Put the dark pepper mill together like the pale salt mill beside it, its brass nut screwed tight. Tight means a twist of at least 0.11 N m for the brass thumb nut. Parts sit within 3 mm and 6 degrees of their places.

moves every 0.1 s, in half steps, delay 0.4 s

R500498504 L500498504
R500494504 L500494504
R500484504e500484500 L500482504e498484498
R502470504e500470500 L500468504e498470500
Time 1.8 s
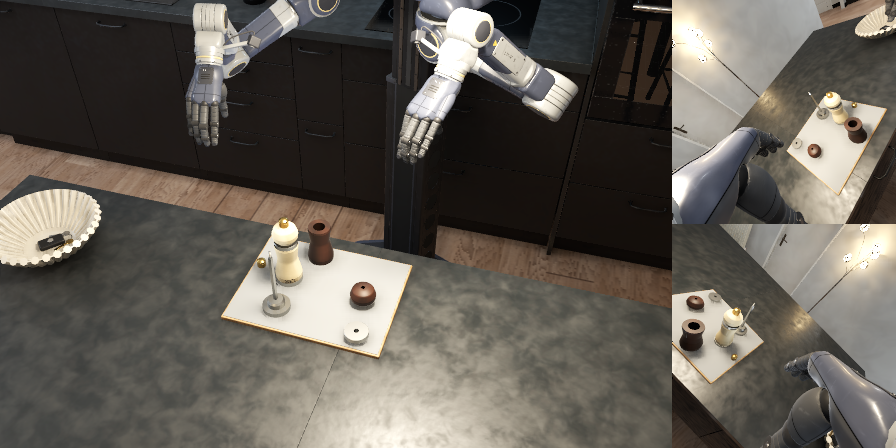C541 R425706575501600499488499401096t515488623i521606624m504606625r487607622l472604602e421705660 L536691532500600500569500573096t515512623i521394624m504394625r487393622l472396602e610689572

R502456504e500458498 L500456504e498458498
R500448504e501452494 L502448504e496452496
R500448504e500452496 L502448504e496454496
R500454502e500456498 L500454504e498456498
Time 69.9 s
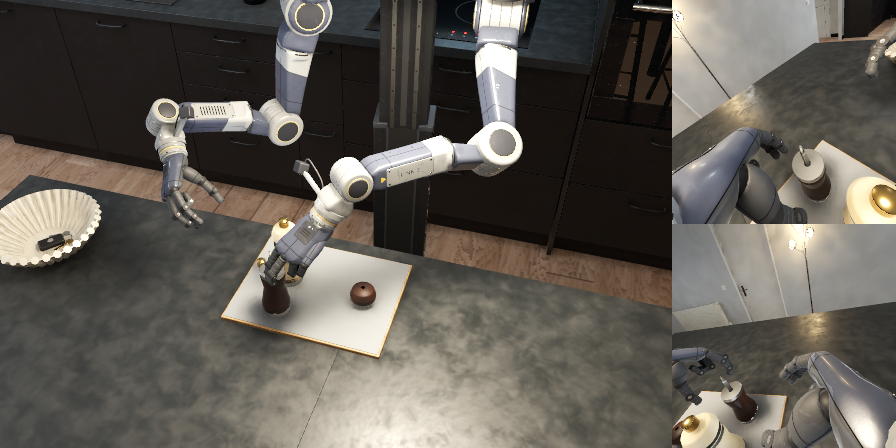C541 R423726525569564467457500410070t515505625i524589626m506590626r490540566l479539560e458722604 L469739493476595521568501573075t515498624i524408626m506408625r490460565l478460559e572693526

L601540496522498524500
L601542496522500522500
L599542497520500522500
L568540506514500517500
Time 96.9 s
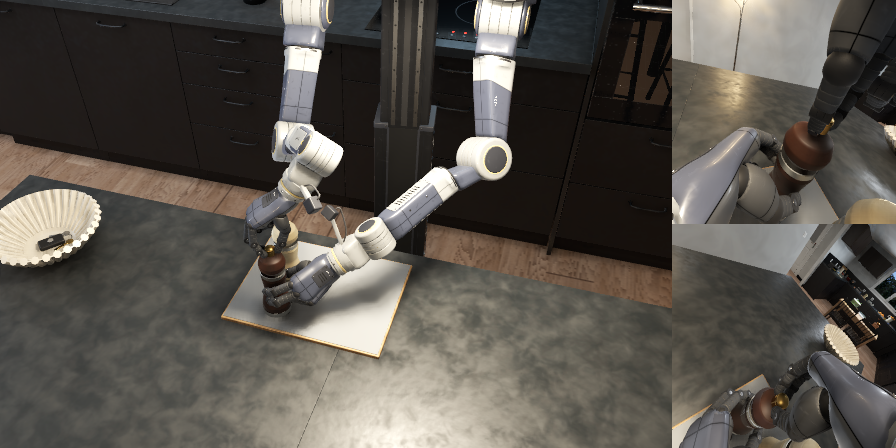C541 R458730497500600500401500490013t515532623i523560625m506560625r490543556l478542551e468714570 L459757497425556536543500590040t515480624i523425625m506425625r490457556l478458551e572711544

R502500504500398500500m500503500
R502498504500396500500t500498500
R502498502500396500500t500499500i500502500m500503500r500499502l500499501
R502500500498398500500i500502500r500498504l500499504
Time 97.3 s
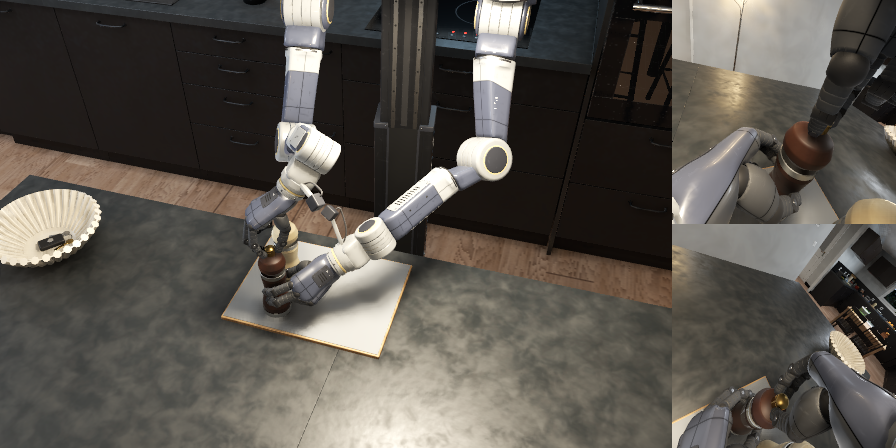C541 R458730497500600500405500468017t515530624i523561625m506562625r490543556l478542551e469716571 L459757497425556536543500590040t515480624i523425625m506425625r490457556l478458551e572711544

R500500500498398498500t500499500i500502500r500497505l500499503
R500498502500396498500r500499506l501499506
R500498502498396500500t500499501r500499504l501500503
R500498502498398498500t500499501r500500504l500500503
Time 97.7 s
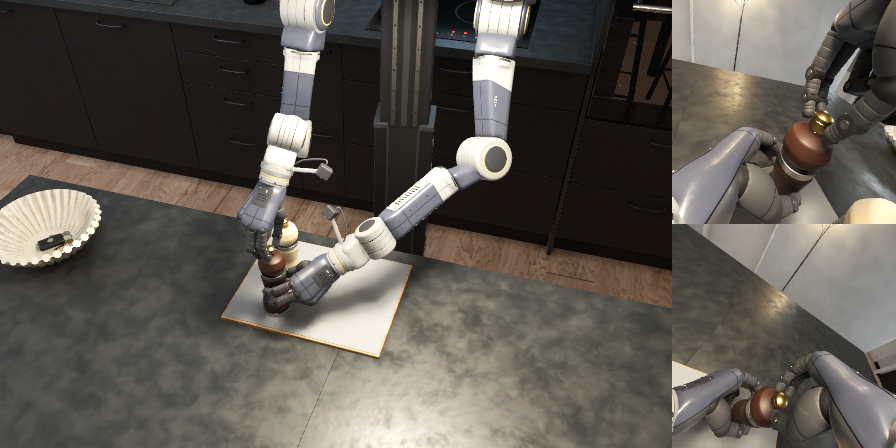C541 R458730497500600501457501410022t515528624i524565625m506566625r490542557l478541551e466721585 L459757497425556535543500590040t515480624i523425625m506425625r490457556l478458551e572711544

R502498502500398498500i500501500l500500502
R502498500500396498500r500500502
R502498500500396498500
R500496502500398498500r500500501
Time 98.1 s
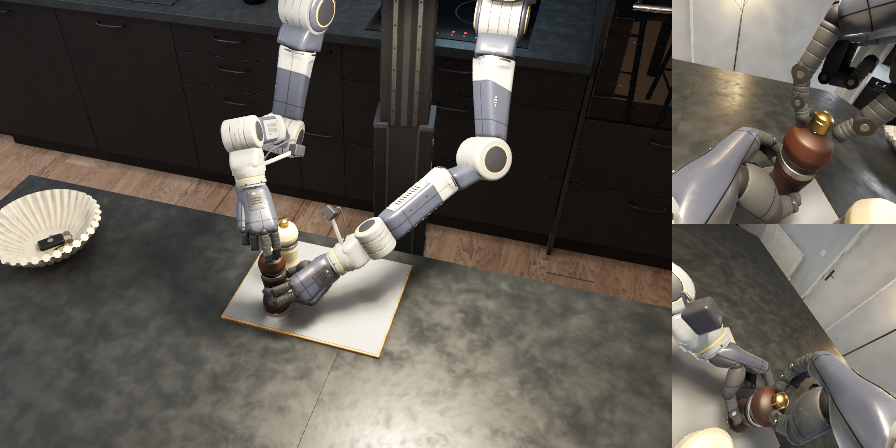C541 R458731497499600500533500406025t515527624i524567625m506567625r490540563l479540557e460720586 L459757497425556535543500590040t515480624i523425625m506425625r490457556l478458551e572711544

R502496502500398500500l501499501
R502498502500400500500t500502500
R502498500500408500500t501506499i500499500m500498499r500500499
R502498500500416500500t500503500i500496500m500497500r499500500e490430441
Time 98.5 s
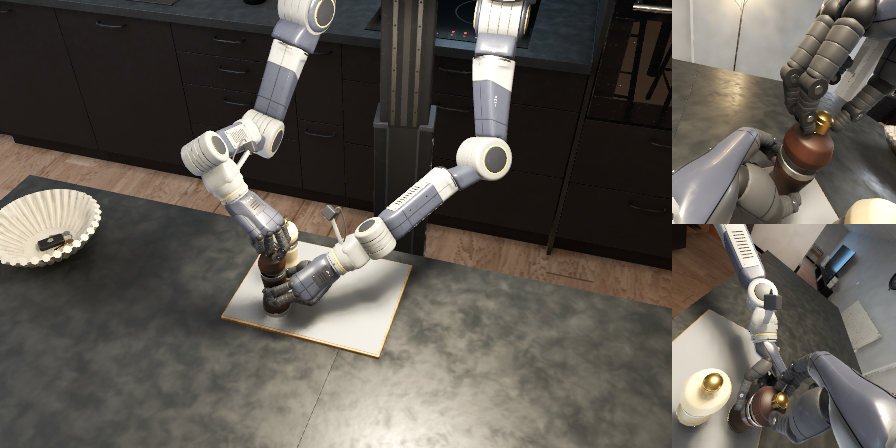C541 R458731497500600500591500458026t515527625i524567625m506567625r490540565l478540558e449711574 L459757497425556535543500590040t515480624i523425625m506425625r490457556l478458551e572711544

R502498502500446500500t500505500m500495500r500500501
R502498502500484500500i500496500r500500501e493480487
R502498502500502500500t500505500i500496500m500495500
Rt500500499i500496500m500495500
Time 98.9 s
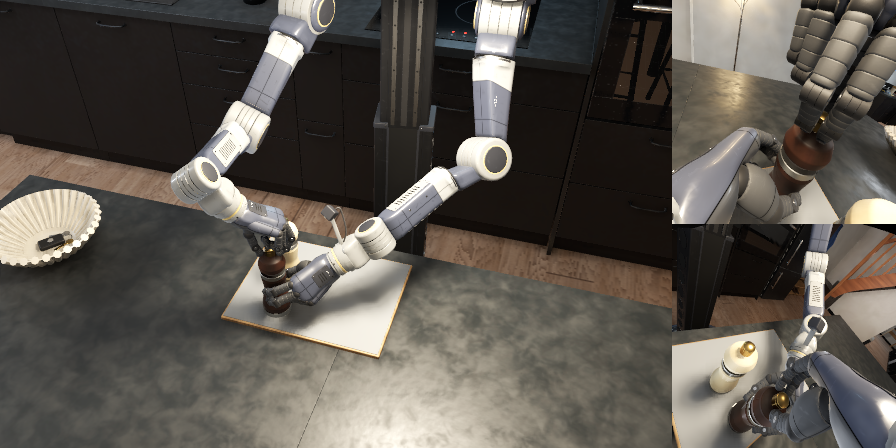C541 R458731497500600500595500530022t515530624i524567625m506566625r490540566l479539559e443697560 L459757497425556535543500590040t515480624i523425625m506425625r490457556l478458551e572711544

Ri500496501m501500500
Rt500504499i499500500m500498499
R502500502500502500500t500510498i499499499m500497498r500500498l500500499
R502500502500532500500t501515497i499497498m499494498r500500497l500500497
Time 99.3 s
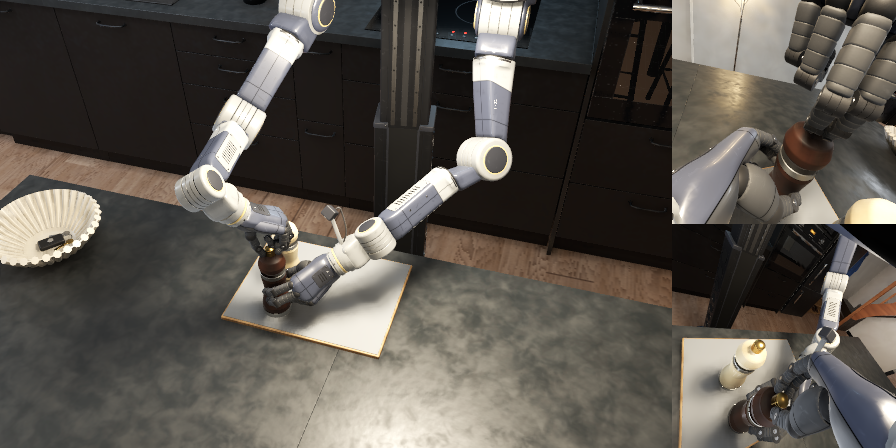C541 R457730497500600500590500543015t515532625i524562625m506562626r490540566l479539559e441691556 L459757497425556535543500590040t515480624i523425625m506425625r490457556l478458551e572711544

R502500504500574502500t501511498l501500497
R502500504500596500500r500500497
R504500504498602500500t501510497i500495499m500493497r500500497l501501497
R504502502500602500500t501512496i499495498
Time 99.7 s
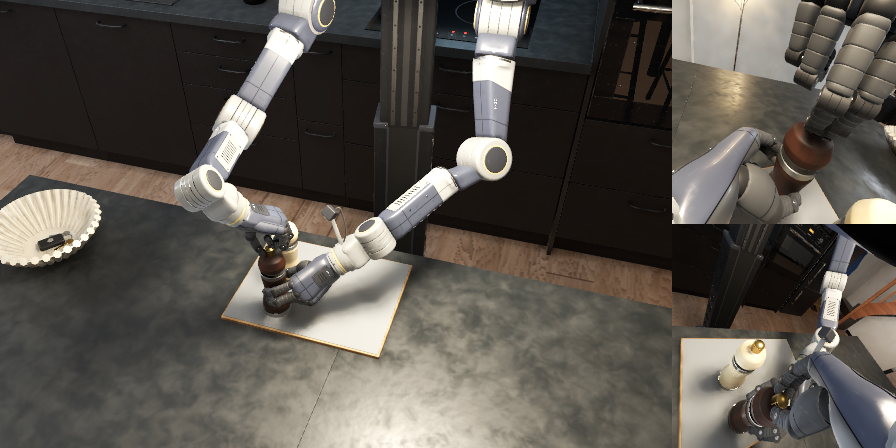C541 R458730497500600500592500540014t515533624i523562625m506562626r490540565l479539559e441691556 L459757497425556535543500590040t515480624i523425625m506425625r490457556l478458551e572711544

R504502500500602500500t501513496i499494498m500492497r500500497
R502502500500602500500i499495498r500500497l500500498
R502500502500602500500l500500498
R502500502500604502500r500501497l500500498
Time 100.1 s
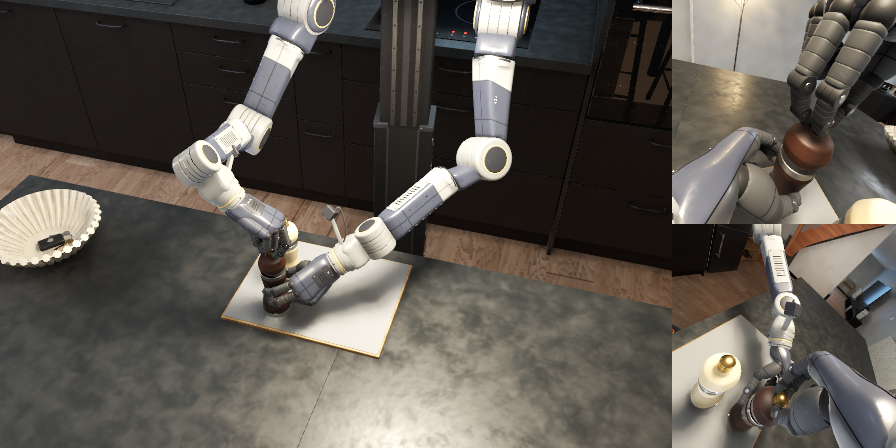C541 R457730497500600500595500468013t515534625i524561625m506562626r490540562l479539555e443705569 L459757497425556535543500590040t515480624i523425625m506425625r490457556l478458551e572711544

R504500500500604502500
R504500500500602500500
R502500500500602500500r499501499l500501499
R502500500500602502500e517500488
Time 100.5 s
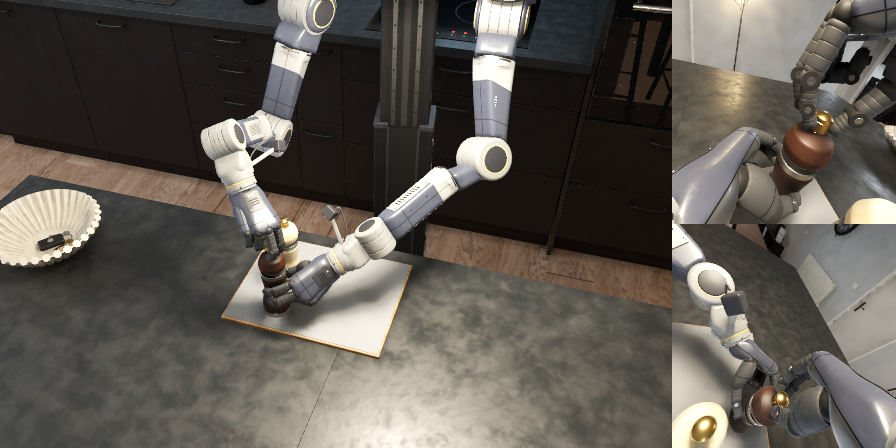C541 R457730497500600500544500410012t515534624i524561625m506562626r490540559l479540553e453717583 L459757497425556535543500590040t515480624i523425625m506425625r490457556l478458551e572711544

R502500500500602502500
R500500500500604500500t502512496r500502499l500501499
R500500500500604500500
R500500500502592502500
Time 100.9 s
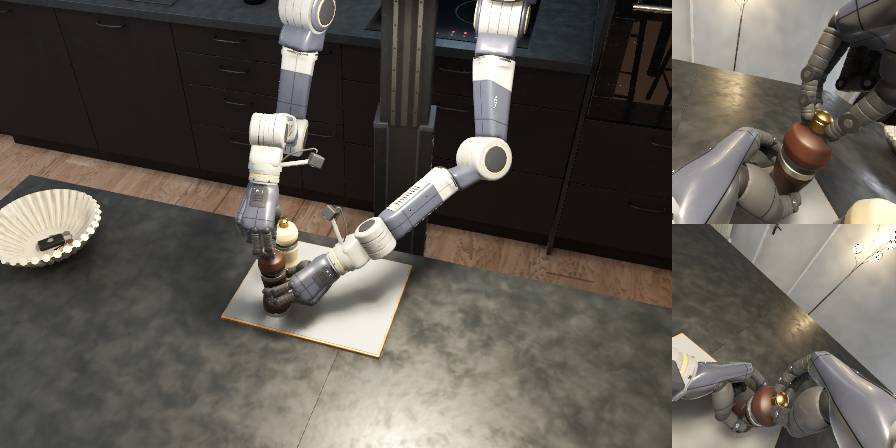C541 R458730498501600500468501405012t515534624i524561625m506561626r490541557l479540552e463721588 L459757497425556535543500590040t515480624i523425625m506424625r490457556l478458551e572711544

R500498500502576502500
R500498502502566500500
R500498502502548500500t501507498i499497499m500497498e524482460 Lt502467489m500517496
R500498502502518500500t500499500i500499500m500499500
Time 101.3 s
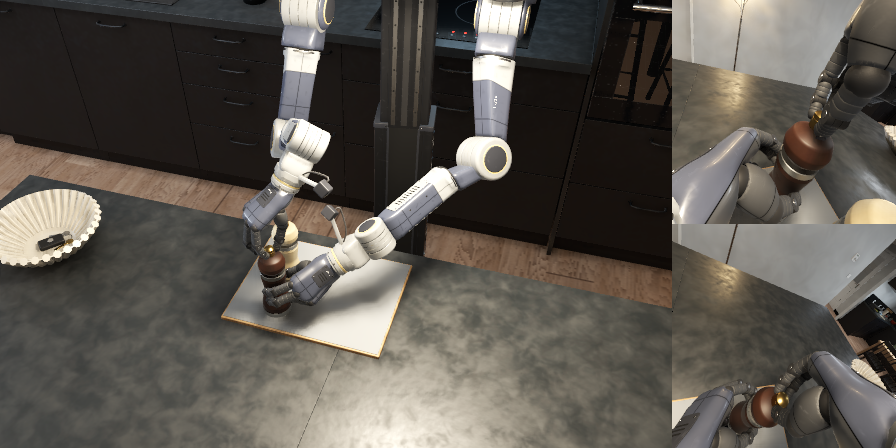C541 R458731497501600499411500455012t515534624i524561625m506561625r490543556l478542551e466718578 L459757497425556535543500590040t516480624i523425625m506425625r490457556l478458551e572711544

R502498502502476500500t500499500i500502500m500502500
R500500504500432500500t500498500i500503500m500503500
R500500504500406498500t500497500i500504500m500504500
R500500504502398500500t500495500i500505500m500505500r500499502l500499501
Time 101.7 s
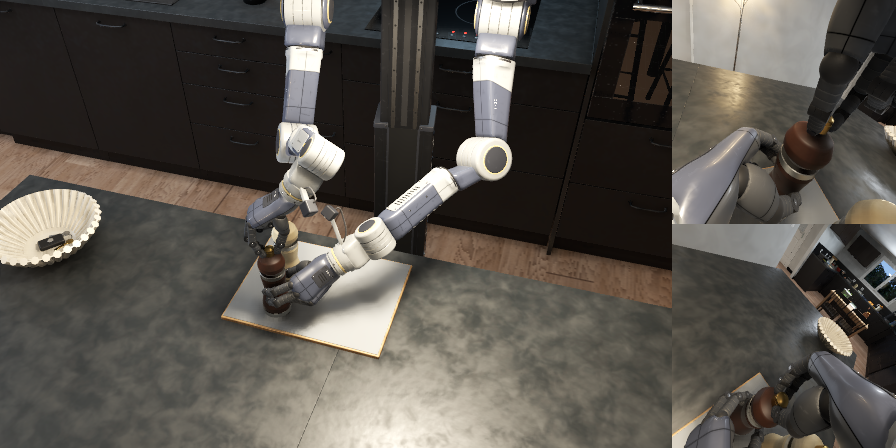C541 R458731497500600499400500495013t515533624i524561625m506561625r490543556l478542550e470714568 L459757497425556536543500590040t516480624i524425625m506424625r490457556l478458551e572711544

R500500502500396500500i500503501r500497503l500499503
R502500502500396500500r500498506l501497504
R502500502500396500500r500499504l501498506
R502500502498396500500r500500503l501499503
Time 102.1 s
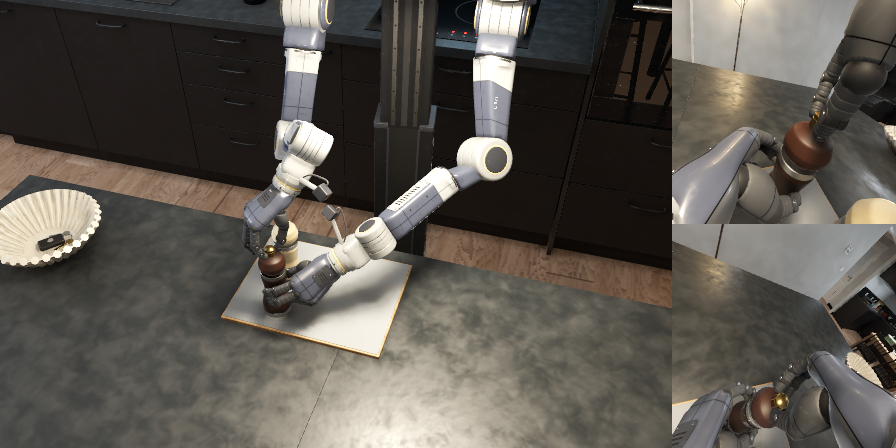C541 R458730497500600500417501445020t515530625i524564625m506565626r490543556l478542550e468718577 L459757497425556535543500590040t515480624i524425625m507424625r490457556l478458551e572711544

R502498502498396498500r500500502l500500502
R500498502500396498500i500501500r500500502l500500502
R500498502500396498500r500500502
R500498500500396498500r500500502
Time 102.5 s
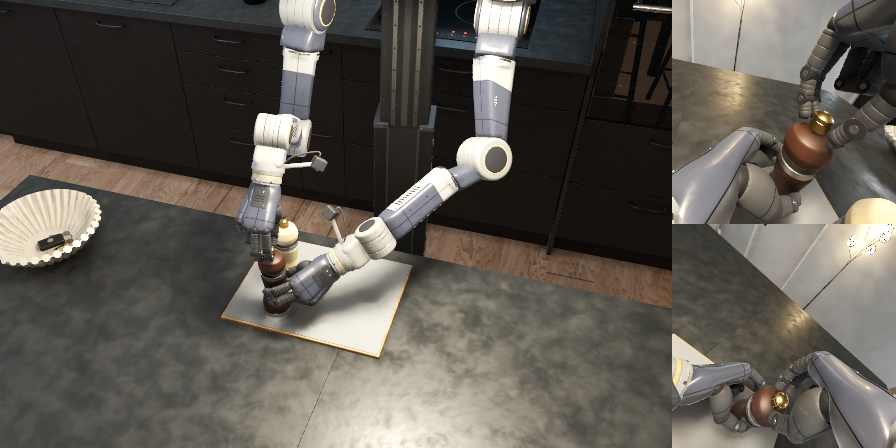C541 R458731497499600501481501402026t515526625i524567626m506568626r490541561l479539556e465721587 L459757497425556535543500590040t515480624i524425625m507424625r490457556l478458551e572711544

R502498500500396498500r500500502l500500502
R502498502500396498500r500500502
R502498502500398498500
R502496502500398500500
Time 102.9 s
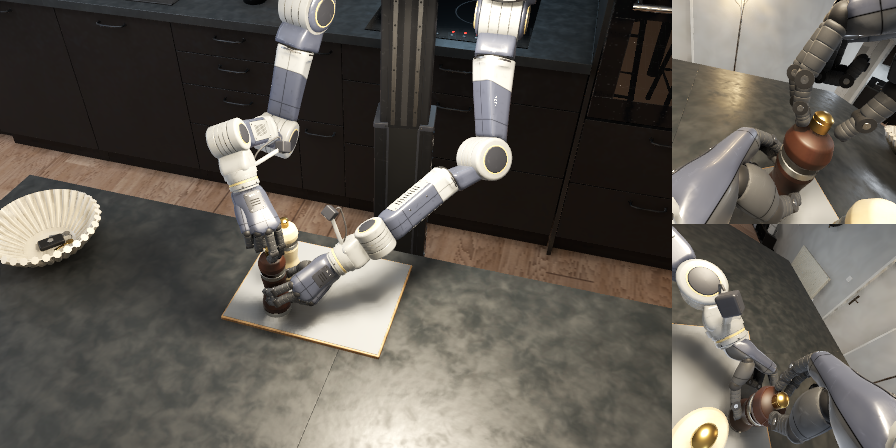C541 R458731497499600500556501417027t515526625i524567626m506568626r490541564l478539558e457718583 L459757497425556535543500590040t515480624i524425625m507424625r490457556l478458551e572711544

R502496502500402500500t500504499i500497499m500498499
R502498500500410500500t501509498i499495499m500496499r500500498l501501498
R502498500500424500500t500504499i500498499m500499499r500499500l501500500e487432447
R502498502500458500500t500505499i499497500m500498500r500500499l501500499
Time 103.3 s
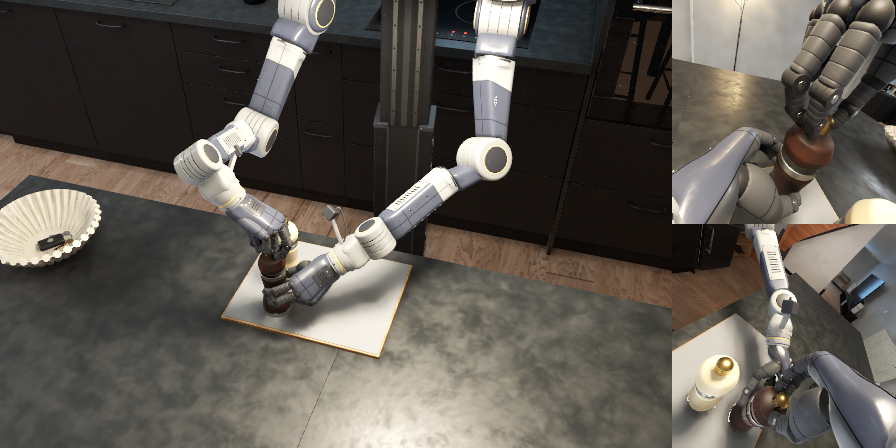C541 R458731497500600500598500482027t515526625i524568626m506568626r490541566l478539560e446707570 L459757497425556535543500590040t515480624i524425625m507425625r490457556l478458551e572711544

R500498504500492500500t499497501i500497501m501496501r500500501l500500501
Rm501497501r500500501
R502498502i500495500m500496500
Ri500493499m500500499
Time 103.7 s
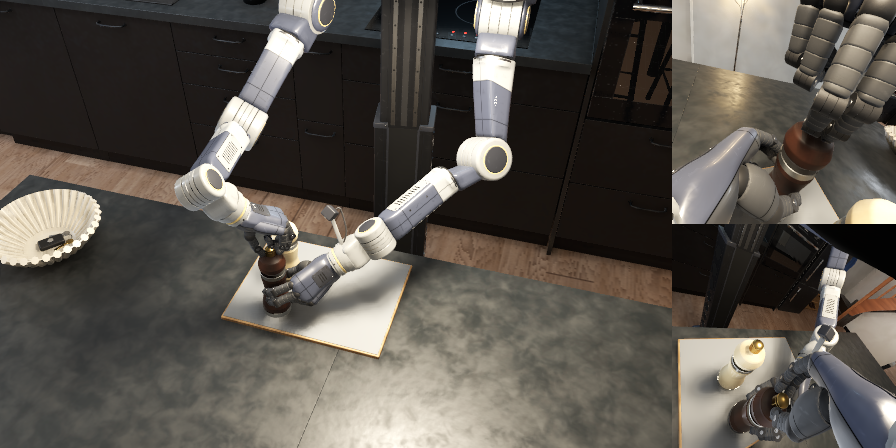C541 R458730497500600500590500543019t516531624i524564625m506565625r490540565l479539559e442692556 L459757497425556535543500590040t515480624i524425625m507425625r490457556l478458551e572711544

Rt501503499i500497499m500498499
Rt501508498i500496498m500496498r500500499l500500499
Rt501512497i499495498m500494498r500500497l500500497
R502498502500502500500t501509498i499495498m500495498l501500497
R502500502500532500500t501507499r500500497
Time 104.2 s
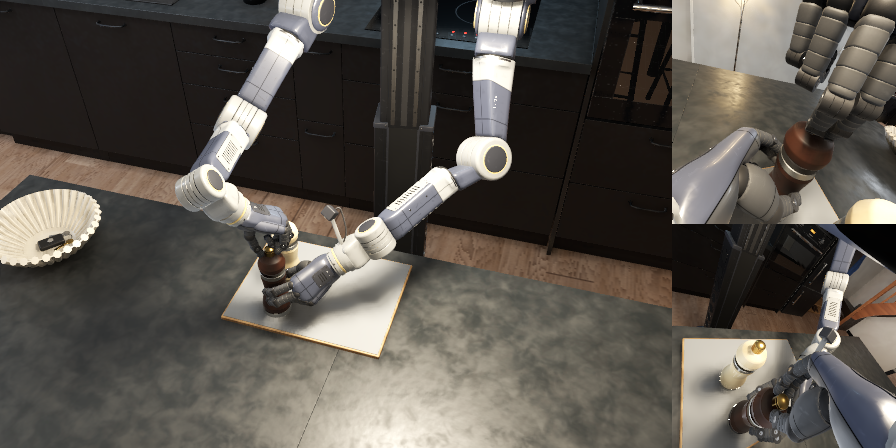C541 R458730497500600500590500543017t515529624i524559626m506562625r490540566l479539560e442691556 L459757497425556535543500590040t516480624i524425625m507424625r490457556l478458551e572711544

R502500502500574500500m499496499r500500497l501501498
R502500502498596500500t501507498l501500498e500564568
R502500502498602500500t501509498m499495499r500500497l500500498
R502500502500604500500t501510497i499494498m500494498r500500497l500500498
R502500500500604500500l500500498
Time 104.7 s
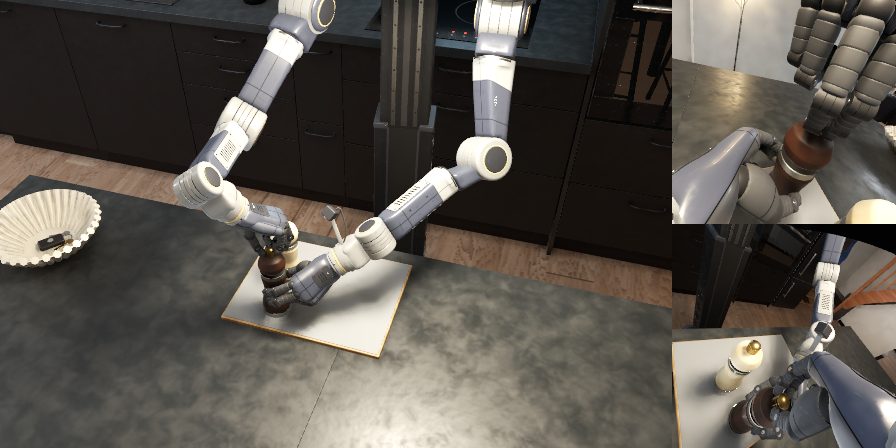C541 R458731497500600500597500526014t515532624i524559625m507561625r490540563l479539557e442693558 L459757496425556536543500590040t516480624i524425625m507424625r490457556l478458551e572711544

R502500500500602500500r500501497l500501498
R502500500500602500500i498494498l500501498
R502500502500602500500
R502500502500602500500
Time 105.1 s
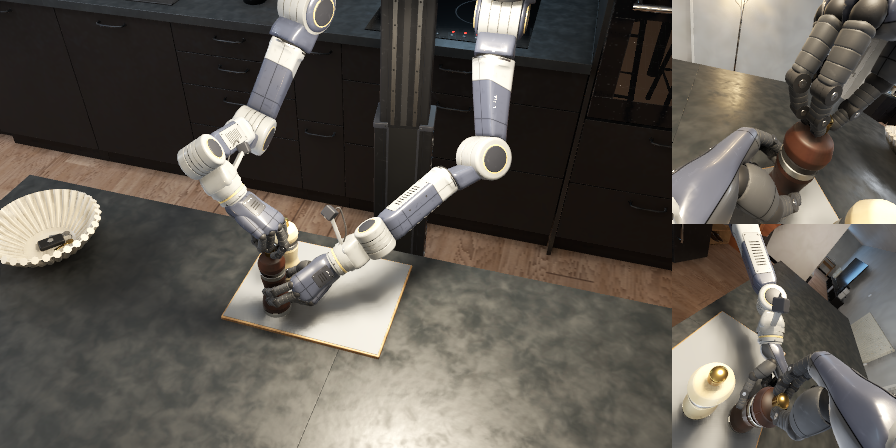C541 R458731497500600500587500450013t515532624i524559625m506561625r490540559l479540554e445708573 L459757497425556535543500590040t515480624i524425625m507424625r490457556l478458551e572711544

R502500500500602502500t500510497r499501499l500501499
R502500500500602502500
R500500502500604502500
R500500502500604500500r500502499
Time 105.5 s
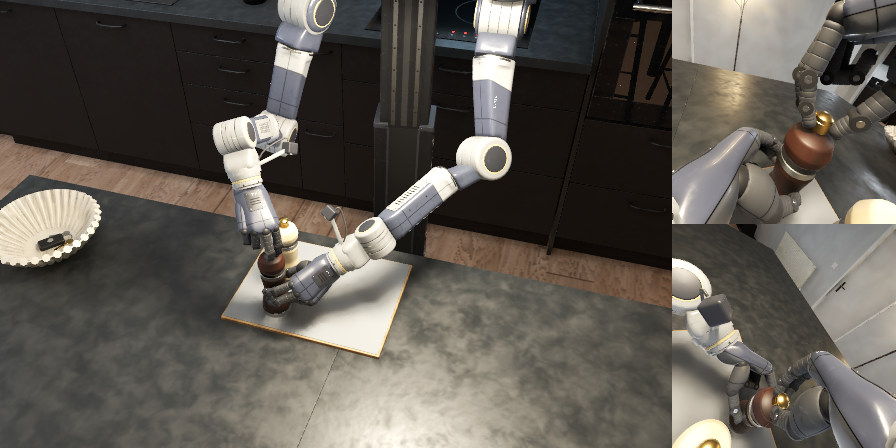C541 R458731497501600500526500403013t515532624i524559625m506561625r491541557l479541552e456718585 L459757497425556535543500590040t515480624i524425625m507424625r490457556l478458551e572711544

R500500500500604500500e503484446
R500500502500602502500
R500498502500592502500
R500498502500580500500
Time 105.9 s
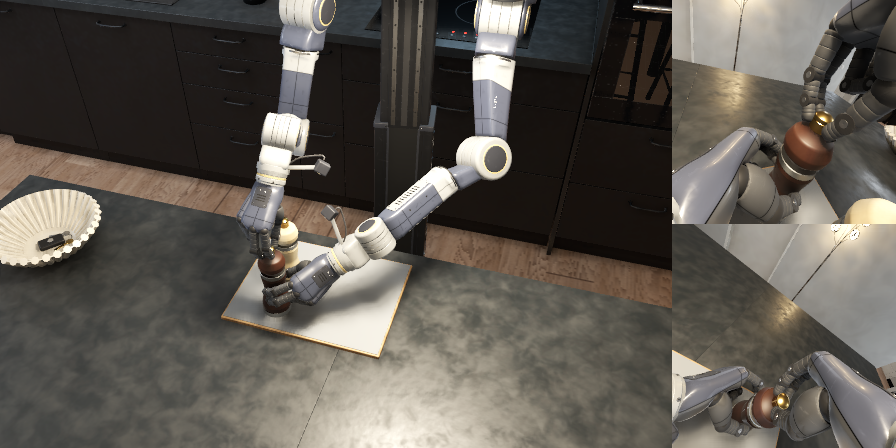C541 R458731497500600500450500414013t515532624i524559625m506561625r490541556l478542551e464721587 L459757497425556536543500590040t515480624i524425625m507424625r490457556l478458551e572711544

R500498502500572500500t500509498i499495499m500495498
R502498502500544500500t500504499i500498499m500498499e525484464
R502498502500508500500t500499500i500501500m500501500
R502498504500460500500t500498500i500502500m500502500
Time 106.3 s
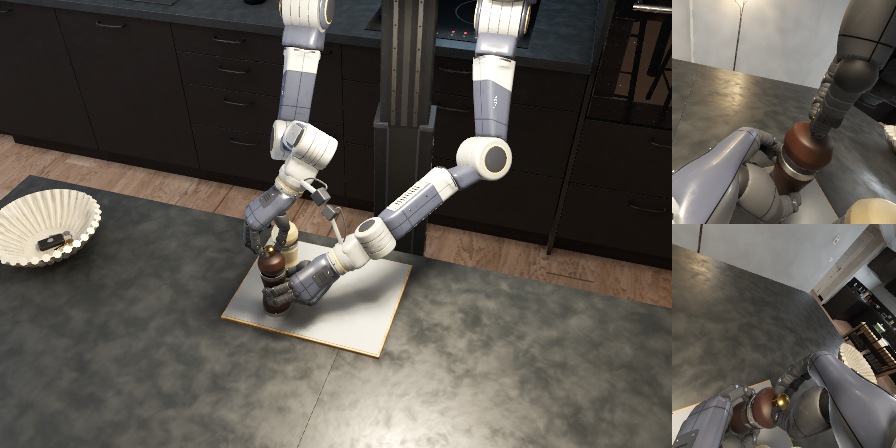C541 R458731497500600500405500470013t515532624i524559625m506561625r490543556l478542551e466717575 L459757497425556536543500590040t515480624i524425625m507424625r490457556l478458551e572711544

R500500504500420500500t500497500i500503500m500503500
R500500504500402500500t500496500i500504500m500504500
R500498502500398500500t500497500i500504500m500504500
R502498500500396500500i500504500r500499502l500499501
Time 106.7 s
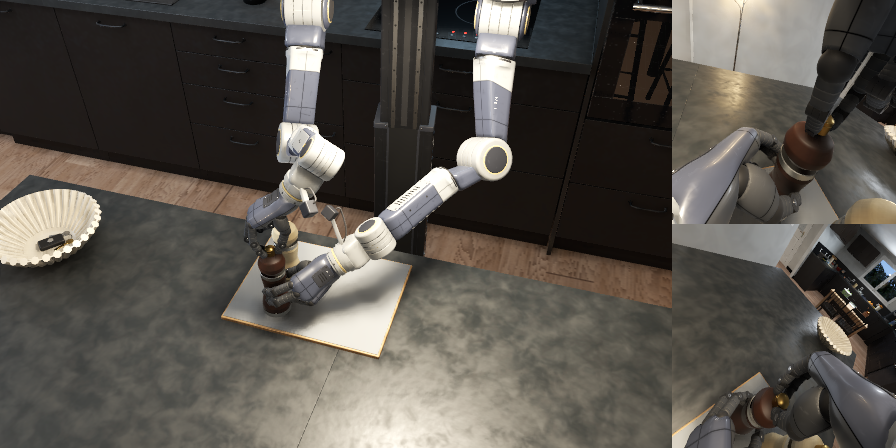C541 R458731497500600500401500490016t515531624i524560625m506562625r490543556l478542551e470714568 L459757497425556536543500590040t515480624i524425625m507424625r490457556l478458551e572711544

R502500500500396500500r500498506l501498505
R502500502498398500500i500502500r500498505l500498504
R500498502498398498500r500498504
R500498502500396498500r500499505l501498503
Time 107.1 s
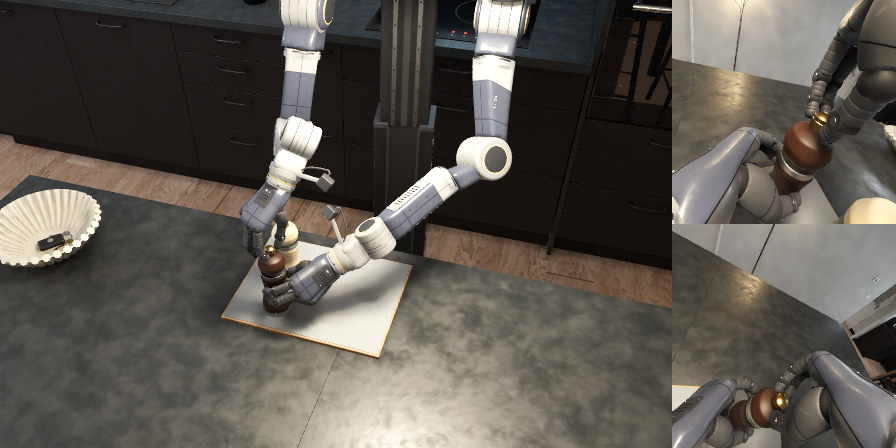C541 R458731497500600501434501425024t515527624i524565625m506566625r490543556l478542551e467720581 L459757497425556535543500590040t515480624i524425625m507424625r490457556l478458551e572711544

R500498500500396498500
R500498500498398498500r500501503
R500498502498398498500r500500502l500500501
R502498502500396498500l500501501e439450444 Lt503467489
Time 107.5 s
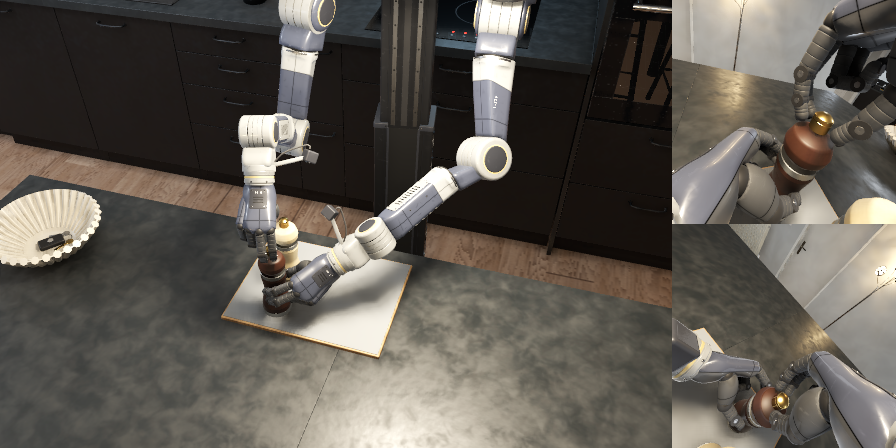C541 R458731497500600501507501400025t515527624i524567625m506567625r490540561l478539555e463721587 L459757497425556535543500590040t515480624i524425625m507424625r490457556l478458551e572711544

R502496502500396500500
R500496502500398500500l500501501
R502498500502398500500t500501500i500498500m500498500l500501501
R502498500502402500500t501503500
